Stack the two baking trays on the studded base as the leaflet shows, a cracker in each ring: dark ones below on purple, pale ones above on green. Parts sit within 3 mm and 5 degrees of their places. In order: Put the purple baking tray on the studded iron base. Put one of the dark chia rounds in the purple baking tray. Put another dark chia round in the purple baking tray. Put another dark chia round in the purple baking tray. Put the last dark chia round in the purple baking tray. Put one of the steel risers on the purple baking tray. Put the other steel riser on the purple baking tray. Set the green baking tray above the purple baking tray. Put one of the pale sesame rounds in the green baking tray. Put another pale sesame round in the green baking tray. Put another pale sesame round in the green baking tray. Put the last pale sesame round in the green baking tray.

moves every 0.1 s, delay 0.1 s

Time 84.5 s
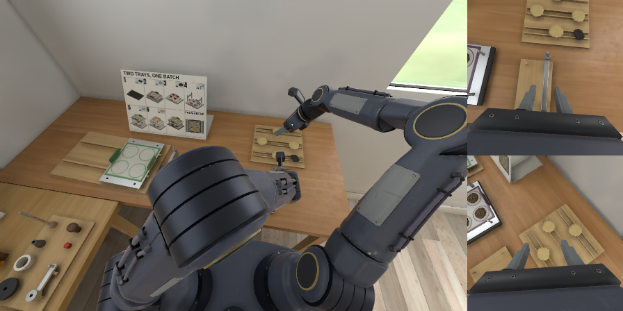C553 R550639388462587532564500577064e587553300 L537656331508588547599500483036e497546269

L501518508
L500513506
L499506503
hold
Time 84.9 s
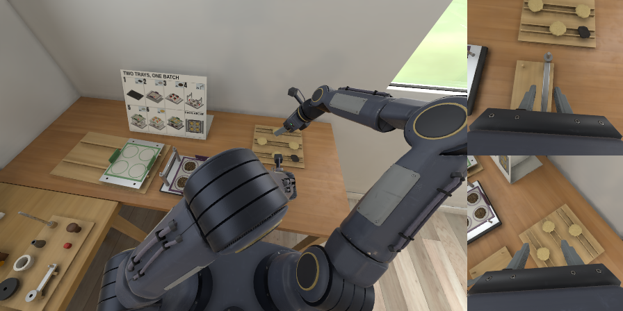C553 R550639387462587532564500577064e587553300 L538664335508588547599500483036e501550271

hold
hold
L499499499500500500464
hold
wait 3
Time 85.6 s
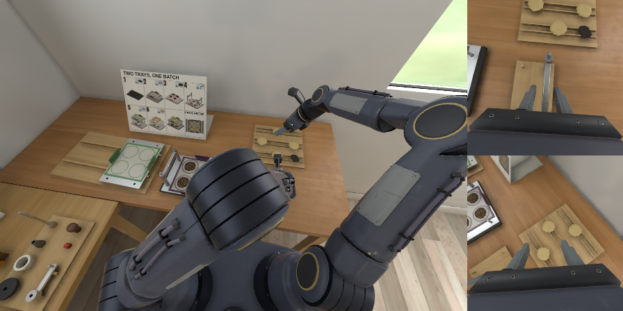C553 R550639387462587532564500577064e587553300 L537664335508588547599500483031e501550271

hold
hold
hold
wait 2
L499487499
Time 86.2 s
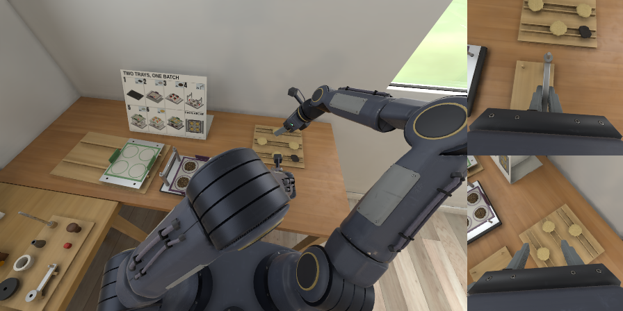C553 R550639387462587532564500577064e587553300 L537664335508588547599500483011e501550271

L496474500
L484469503
L469472507500501500500
L459481510
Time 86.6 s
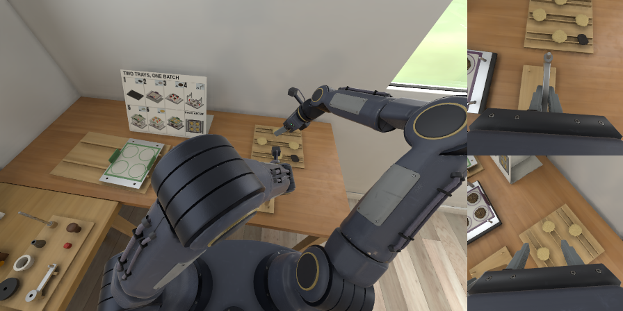C553 R550639387462587532564500577064e587553300 L531652337508588547598500482011e489542272

L454489512501501500500
L453495512
L453498511
L452499511500500500500
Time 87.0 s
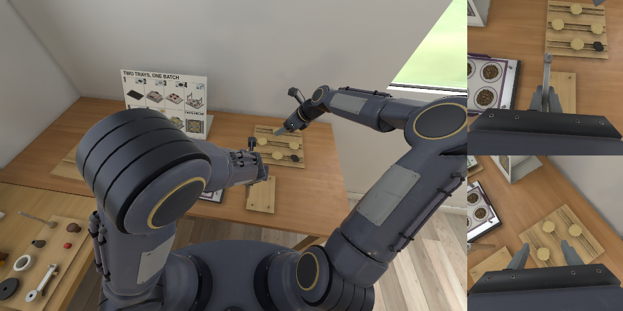C553 R550639387462587532564500577064e587553300 L511650342509588547598500481011e477537274

L453501511500501500500
L455503511
L458506510
L469510507
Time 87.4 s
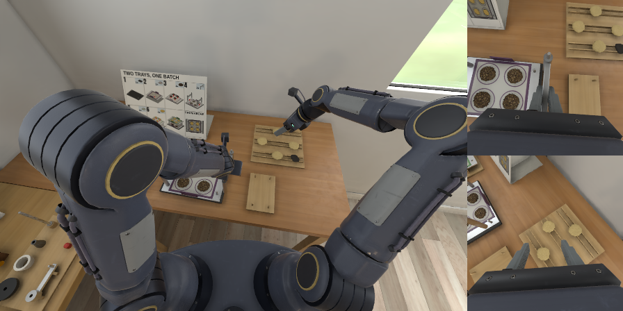C553 R550639387462587532564500577064e587553300 L494651347510588547598500480011e469536278

L481512504
L491507501500500501500
L497502499
L499499498500500500500
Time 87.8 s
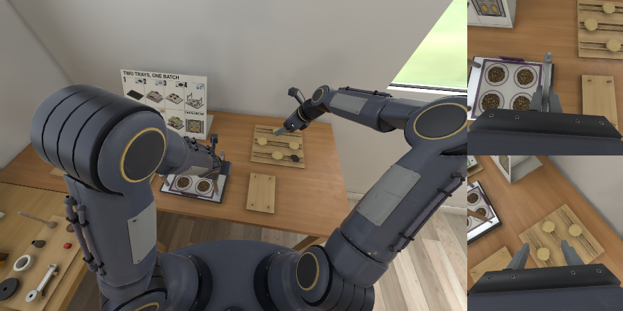C553 R550639387462587532564500577064e587553300 L487655349509588547598501480011e468537282

hold
hold
hold
L500504499
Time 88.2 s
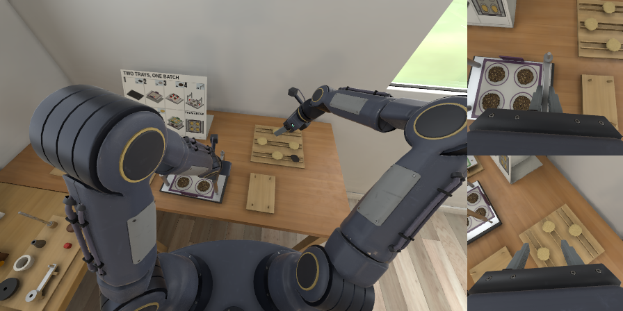C553 R550639387462587532564500577064e587553300 L487655348509588547598500480011e468537282

L501508499500501500500
L500509498
L499508498
L499506498
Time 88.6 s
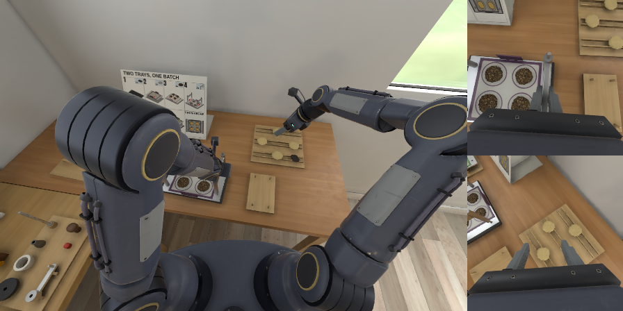C553 R550639387462587532564500577064e587553300 L487659348510588547598500479011e473539284

hold
hold
hold
L499504498
L499509498
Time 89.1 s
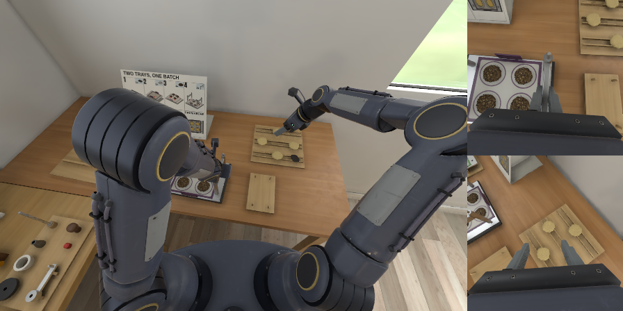C553 R550639387462587532564500577064e587553300 L487660348510588547598500479011e474539284

L499507498
hold
hold
L499500498500500500525
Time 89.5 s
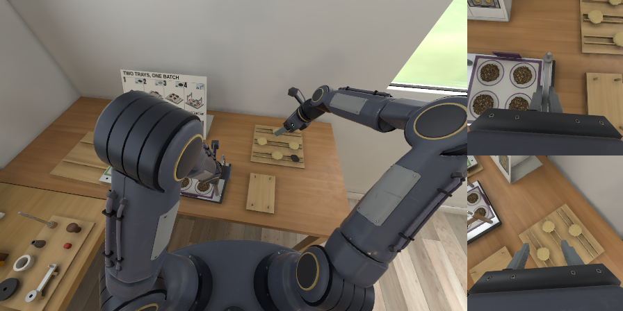C553 R550639387462587532564500577064e587553300 L487662348510588547598501479011e477541285

hold
hold
hold
hold
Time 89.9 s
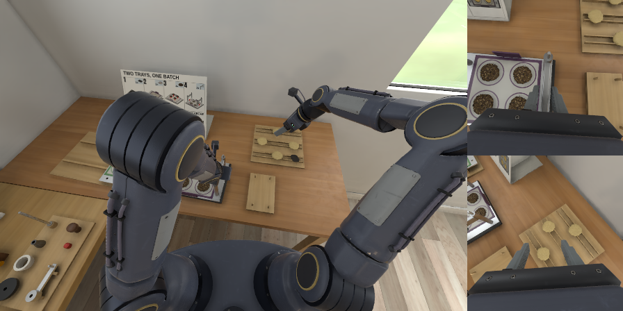C553 R550639387462587532564500577064e587553300 L487662348509588547598501479036e478541285

hold
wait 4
L500500499
hold
hold
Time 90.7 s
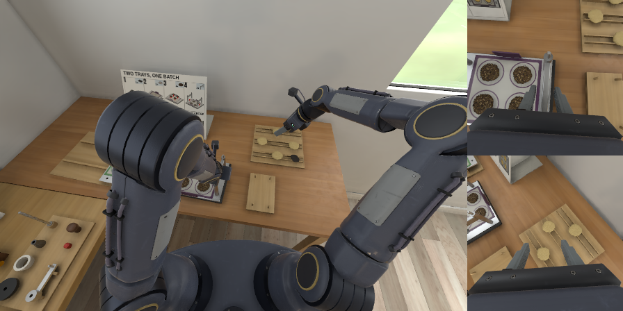C553 R550639387462587532564500577064e587553300 L487662348509588547598501479036e478541285

hold
L498487492500500500494
L494473486
L482466484
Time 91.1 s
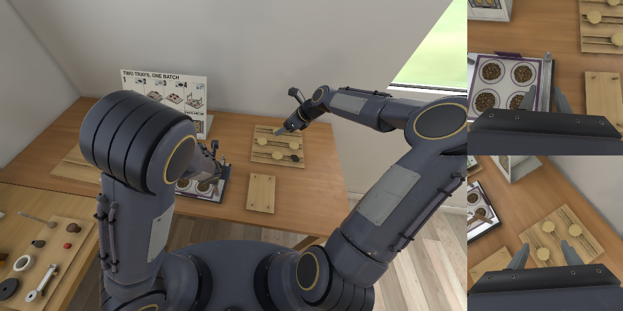C553 R550639387462587531564500577064e587553300 L486657345509588547598501479036e471537280

L469467487e433482478
L458474492e429489483
L452479497e434496483
L449485501
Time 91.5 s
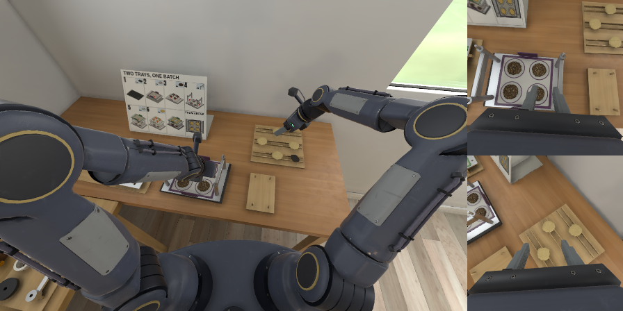C553 R550639387462587532564500577064e587553300 L470645342510588547598500479030e443532272

L448489503500500500500
L448492505
L447494506
L447495507
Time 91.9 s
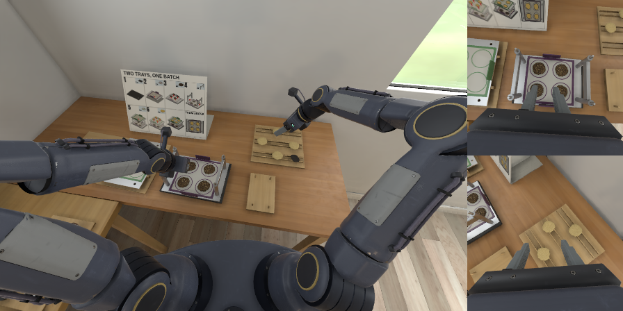C553 R550639387462587532564500577064e587553300 L448641345510588547598500479030e426534265

L447496507501500500500
L448498508
L448499508
L449500508
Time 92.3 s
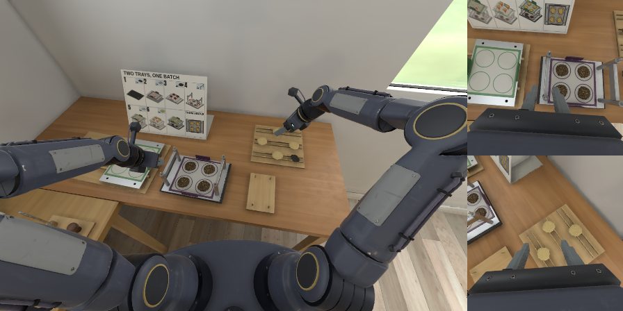C553 R550639388462587532564500577064e587553300 L425640348510588547598500479030e420535263

L448500509
L448501510
L449502510
L449503510501500500500
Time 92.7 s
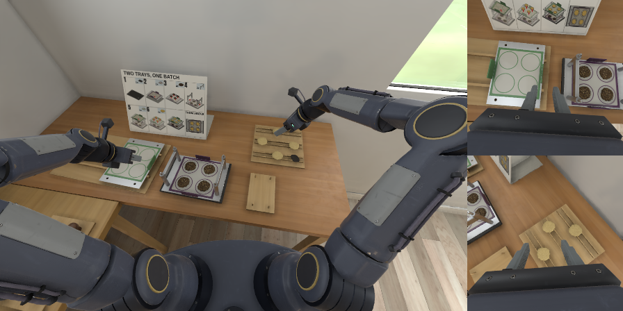C553 R550639387462587532564500577064e587553300 L402641353510588547598500479030e415538269

L451504511
L451506512
L451508514
L453512515501500500500
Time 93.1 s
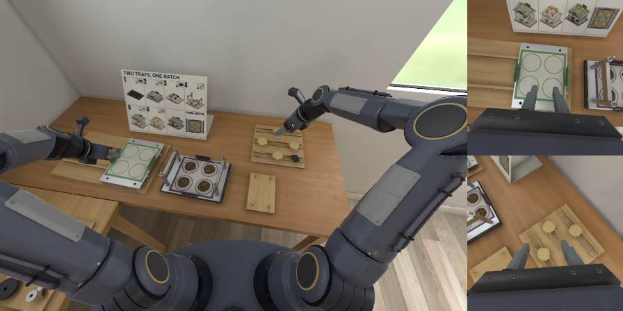C553 R550639387462587532564500577064e587553300 L380644359511587548598500479030e407545278

L455516517
L462522519
L471526521
L484526518
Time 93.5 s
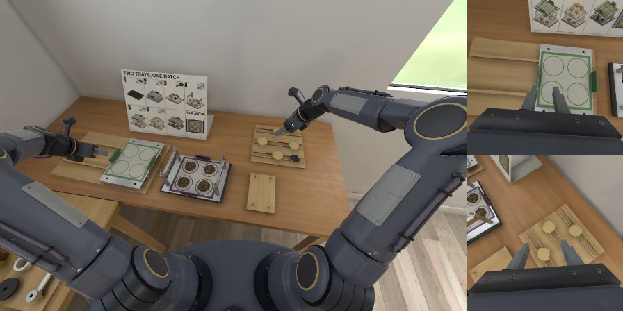C553 R550639387462587532564500577064e588553300 L364653368511587548598499479030e398558289

L494522513
L500511506
hold
hold
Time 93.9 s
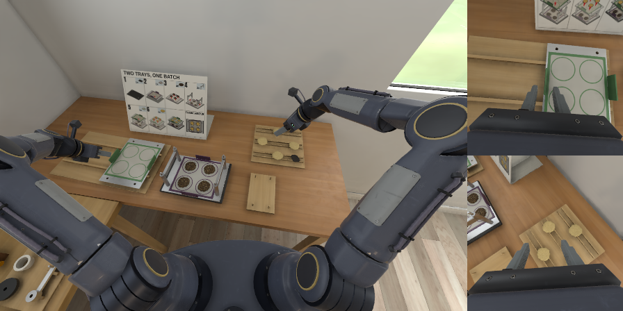C553 R550639387462587532564500577064e587553300 L362660371511587548598500479030e395563292

hold
L501499500
hold
hold
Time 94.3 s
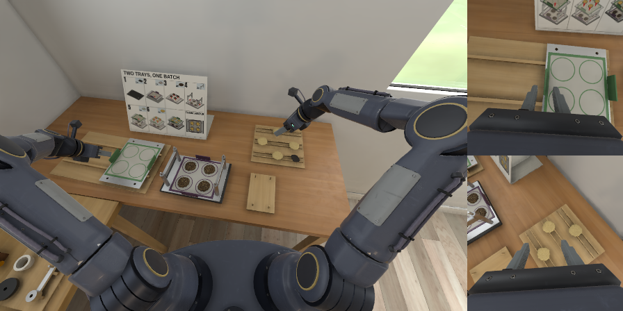C553 R550639387462587532564500577064e587553300 L362660372511587548598500479030e395563293

hold
hold
hold
L501498499
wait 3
L502507503
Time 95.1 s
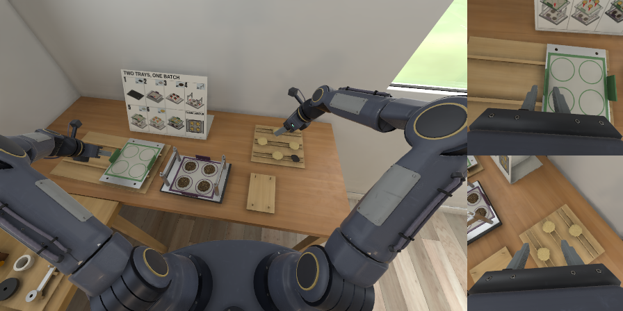C553 R550639387462587532564500577064e587553300 L362659372511587548598500479030e395563292

L503516508
L503521511
L503520511
L503517509
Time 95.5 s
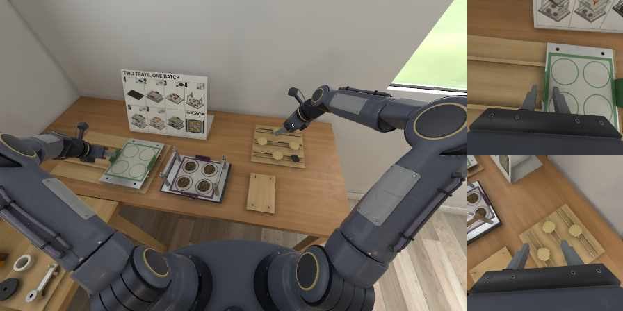C553 R550639387462587532564500577064e587553300 L363668376511587548598500479030e394569297

L502512506
L502506503
hold
hold
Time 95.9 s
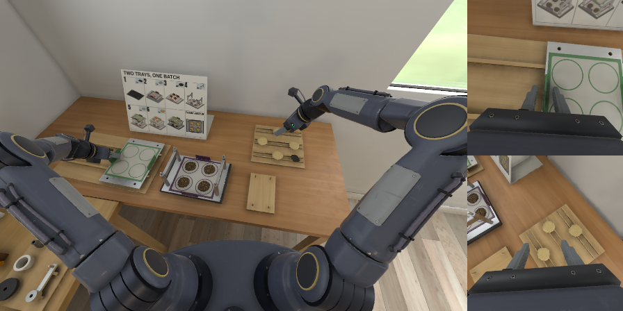C553 R550639387462587532564500577064e587553300 L364671378511587548598500479030e393572299

hold
L500499499500501500470
hold
hold
hold
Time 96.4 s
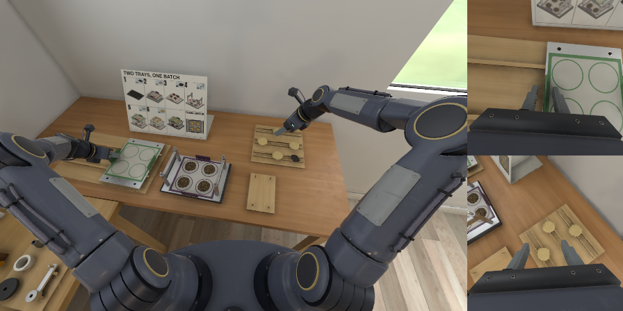C553 R550639387462587532564500577064e587553300 L364671378511587548598500478022e393572299

hold
hold
hold
hold
L502484499500501500500e507491500
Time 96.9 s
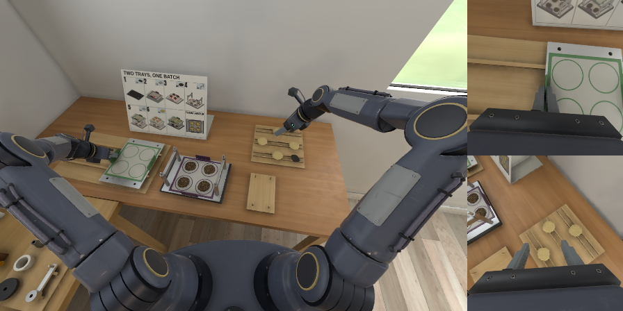C553 R550639387462587532564500577064e587553300 L364671378511587548598500478003e393572299

L504467499500503500500
L508453499501508500500
L513449498500513500500
L519451498500517499500
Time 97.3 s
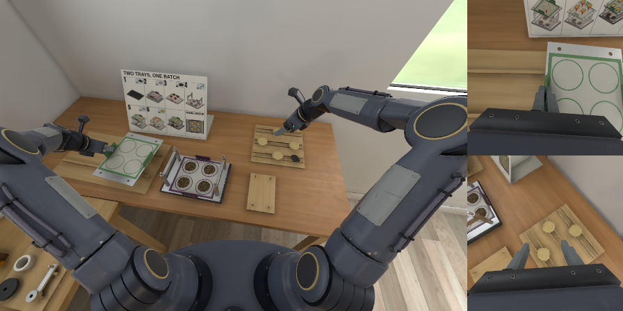C553 R550639387462587532564500577064e587553300 L366657378514587547595501469003e396565297

L526455499500518499500
L532460499500518499500
L539463499500519499500
L543471498500519499500
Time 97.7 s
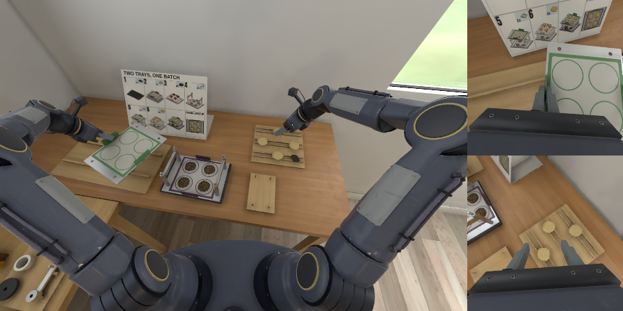C553 R550639387462587532564500577064e587553300 L380637378528587540581501441003e402556292

L546477498500519499500
L548482498500519499500
L551485498499519499500
L551490497499518500500
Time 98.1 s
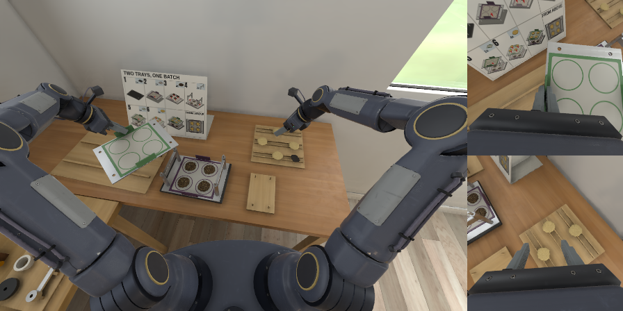C553 R550639387462587532564500577064e587553300 L401629377539587530561501421003e406552291

L551493497500518499500
L550496497500519499500
L550499497499519499500
L550501498499519499500
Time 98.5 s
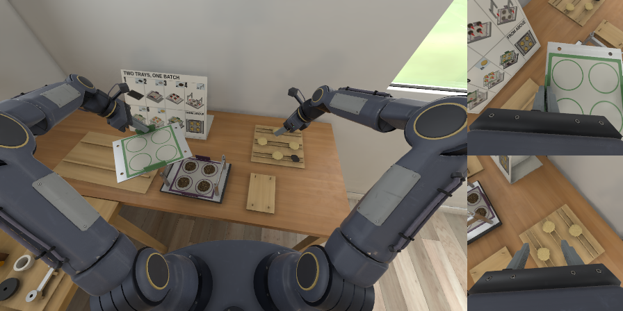C553 R550639387462587532564500577064e587553300 L420628376545587520539501408003e409551292

L549501497499518499500
L550503496499518499500
L549505497499518499500
L548508497499518500500e516507521
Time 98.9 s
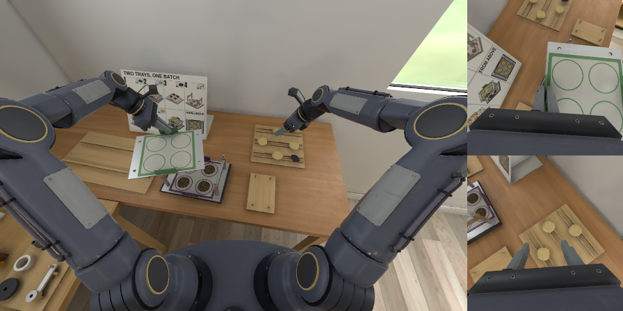C553 R550639387462587532564500577064e587553300 L444630376549587504509500400003e414552299

L548512497499519500500
L543519497499516500500
L538526497499513499500
L526528498500508499500
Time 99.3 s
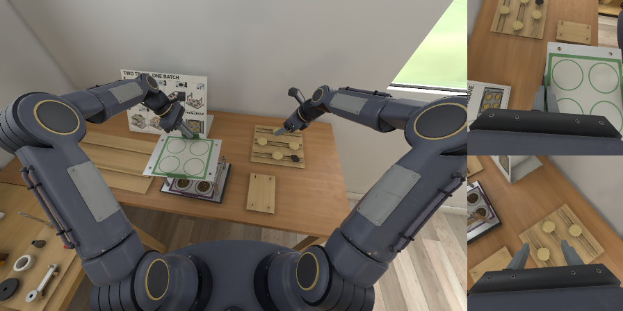C553 R550639387462587532564500577064e587553300 L461637375549587493486500401003e419555306

L513524498500504500500
L503513498
L500503498499500500500
hold
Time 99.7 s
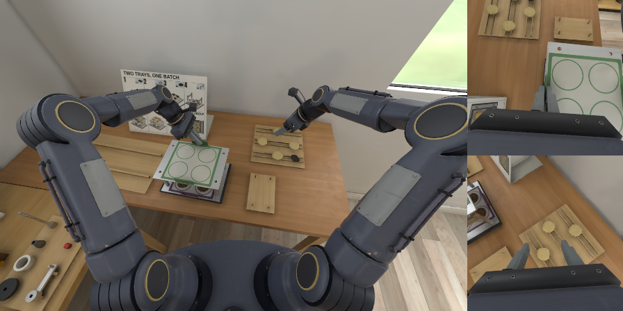C553 R550639387462587532564500577064e587553299 L467646374549587490480500402003e421560311

L499498499
hold
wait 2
L499504499499501501500
L499509499
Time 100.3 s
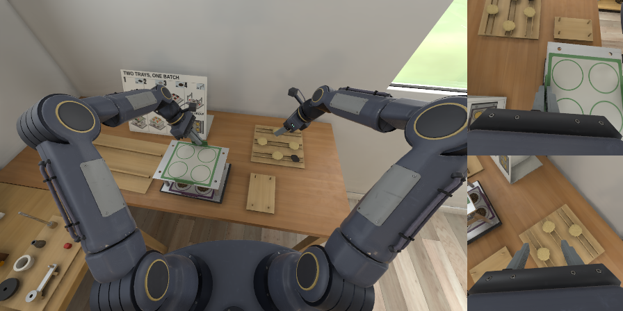C553 R550639387462587532564500577064e587553300 L466646375548587490480500402003e422561312

L500511499499501500500
L500510499
L500506499
hold
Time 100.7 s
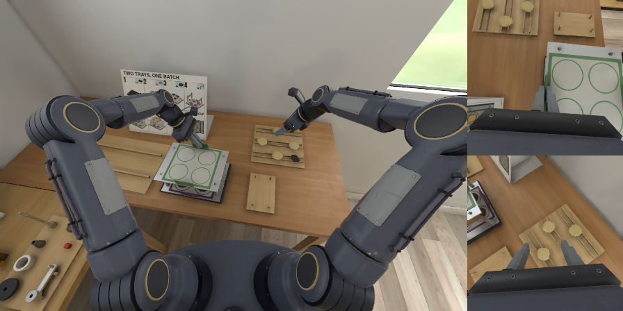C553 R550639387462587532564500577064e587553299 L467651375548587489479499402003e421563314

hold
L500500499500500500525
hold
hold
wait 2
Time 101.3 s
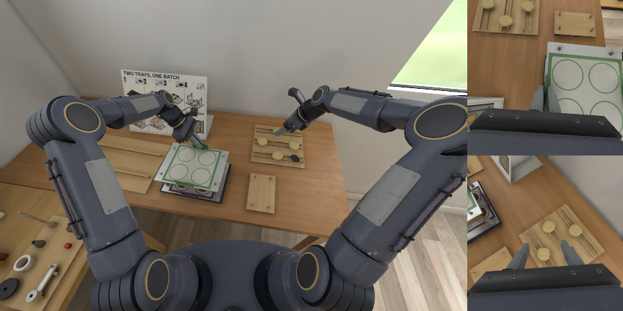C553 R550639387462587532564500577064e587553300 L466651375548587489479500402022e421563314

hold
hold
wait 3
R491495509 L493487500
R481493520 L485474502500498500500
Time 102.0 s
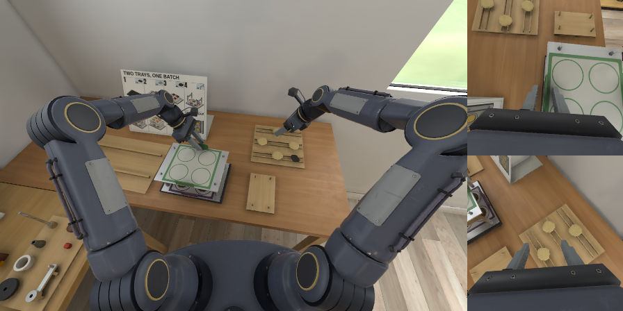C553 R549638389462587532564500577064e586554301 L465649375548587489479499402028e421562313

R473501527 L480470503500492500500
R471513530 L478472503500486500500
R477529524 L478476503500484500500
R485542515 L478480503500483500500
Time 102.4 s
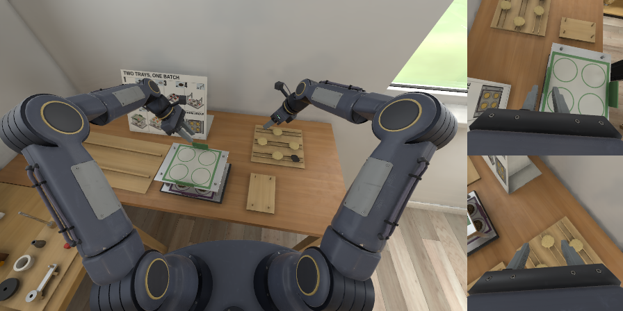C553 R538644401462587531564500577064e580561313 L456637377549587498497500400028e418556306

R493548508 L477483502500482500500
R496547504 L475485501500482500500
R499539500 L474488501500483500500
R500529499 L473491501501483500500
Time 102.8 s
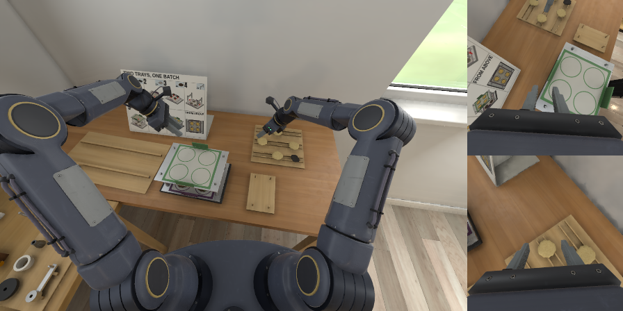C553 R535664403462587531564500577064e579572321 L446631378548587511523499403028e416551298

R500515499 L472492500501482500500
R500504499 L471494499500482500500
L471496499500482500500
L470498499500482500500
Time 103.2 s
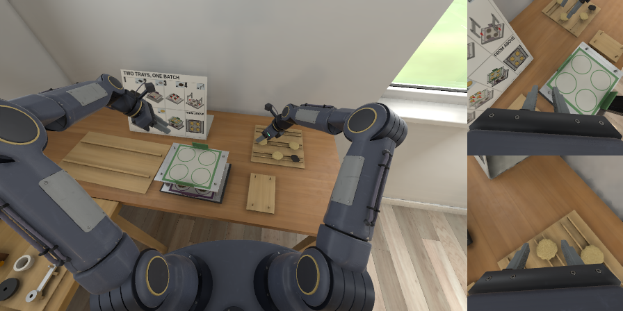C553 R535668404462587532564500577064e579574323 L433629379543587524549500413028e414548292

L471498499500483500500
L471500499500483500500
L470501499500482500500
L470501499500482500500
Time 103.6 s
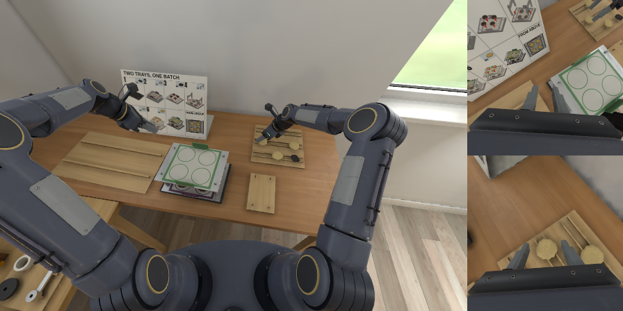C553 R535668404462587532564500577064e579574323 L420629379536587535570500428028e413546288

L470502498501483500500
L470504498501484500500
L474509498500487501500
L481512498500492501500
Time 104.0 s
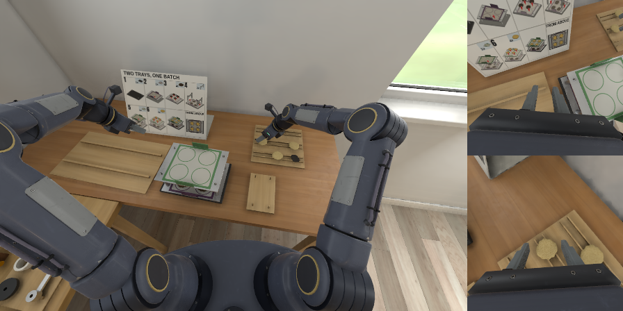C553 R535668404462587532564500577064e579574323 L408631378527587542585500447028e412546286

L490508498500497500500
hold
hold
hold
hold
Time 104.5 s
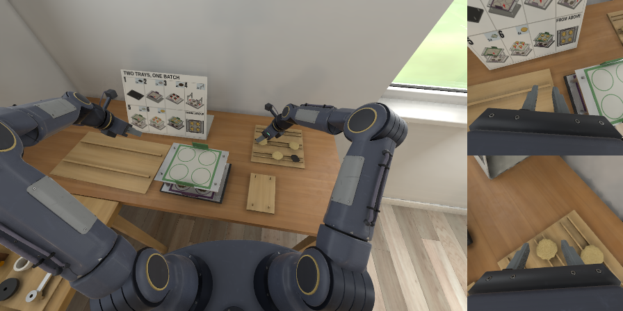C553 R535668404462587532564500577064e579574323 L405634378525587543586500449028e411547286

L500499499
R501499499
R502499499
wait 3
R501509499
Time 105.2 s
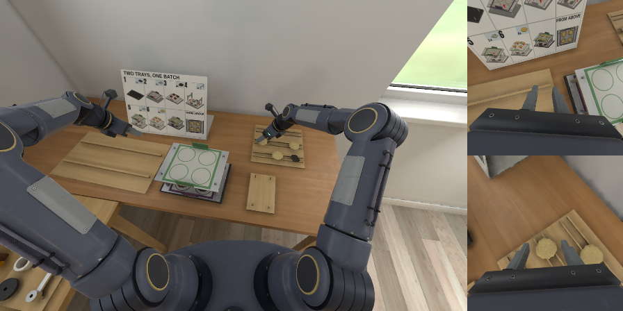C553 R536668404462587532564500577064e579574322 L405634378525587543586500449028e411547286

R501517500
R502518500
R501515499
R500509498
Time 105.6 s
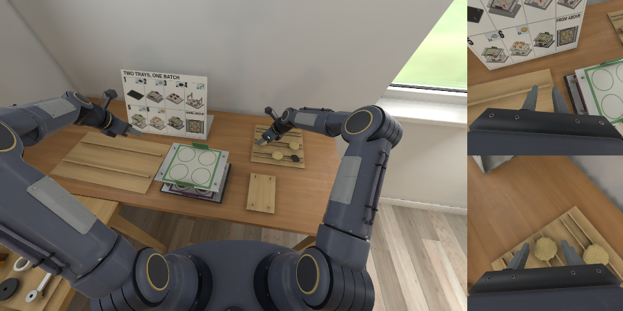C553 R536674404462587531564500577064e580577324 L405634378525587543586500449028e411547286

hold
hold
R500498499500500500497
hold
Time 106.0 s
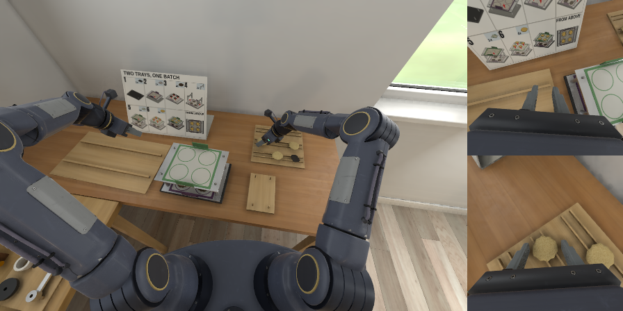C553 R536676404462587531564500577064e580579325 L405634378525587543586500449028e411547286

hold
hold
R501499499500500500496
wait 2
R500500499501500500497
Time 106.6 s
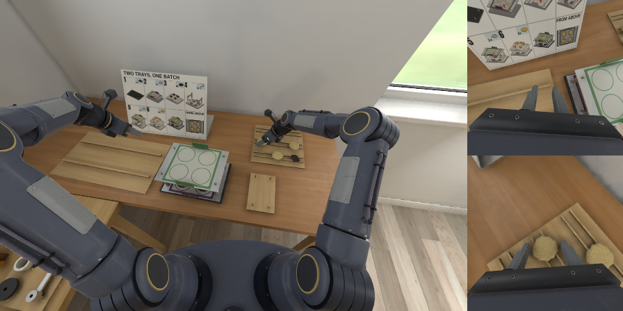C553 R536676404462587531564500577060e580579325 L405634378525587543586500449028e411547286

hold
R500499499500500500497
hold
R500499499500500500497
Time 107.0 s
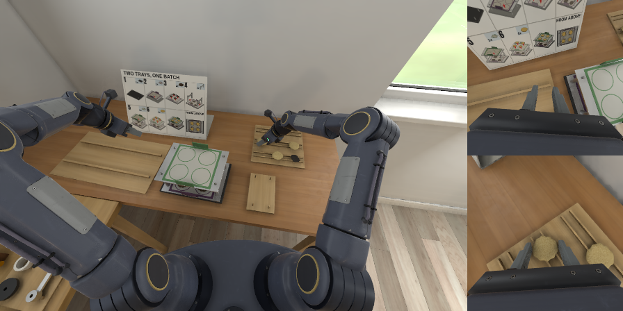C553 R536676404462587532564500577054e580579325 L405634378525587543586500449028e411547286

hold
R501499499500500500497
hold
hold
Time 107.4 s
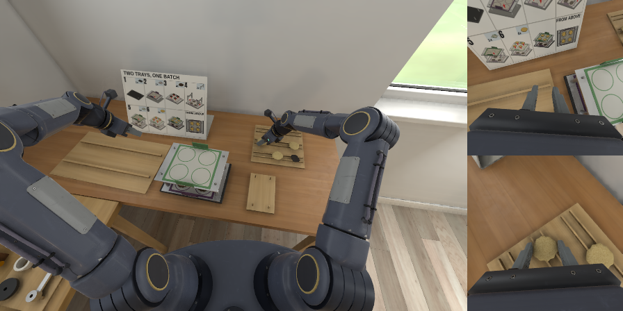C553 R536676404462587532564500577050e580579325 L405634378525587543586500449028e411547286

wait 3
R500500499500500500497
R500500499500500500496
R500499499500500500509
R500499499500500501497
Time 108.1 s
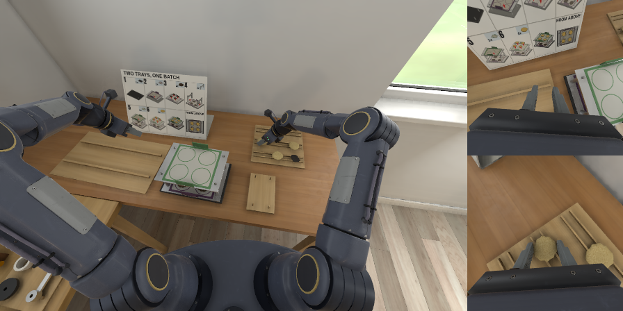C553 R536676404462587531564500577046e580579325 L405634378525587543586500449028e411547286

hold
hold
hold
hold
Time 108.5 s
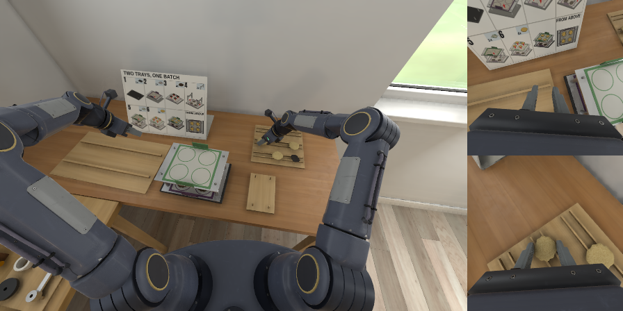C553 R536676404461587531564501577045e580579325 L405634378525587543586500449028e411547286

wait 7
R500484499
R498467498
R493454494
R487450490
